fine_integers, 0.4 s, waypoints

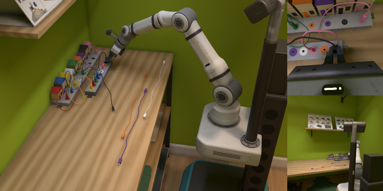R 750 -204 46, 58 5 -81, 8 -100 0, 10. Base. Camera 44 1519 1080, 23 -79 -57, -96 -27 -1
75027,-20420,4573,-29636,-1114,-9484,990,0,0,0

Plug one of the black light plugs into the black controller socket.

74958,-20447,4546,-29653,-1112,-9423,2190,-2,0,-1
